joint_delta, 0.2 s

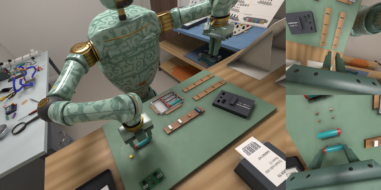R joints 94 41 -79 97 -136 117 17, 546 -203 43, -1 1 -100, 1 100 1, 63. L joints 115 63 -79 121 154 -133 19, 432 279 180, 0 -1 -100, -100 0 0, 14. Torso joints 211. Base. Camera 822 -239 533, -69 23 -68, 48 86 -20

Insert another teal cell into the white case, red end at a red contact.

R525497500506508524498490 L500501500501500500500500 B500500500
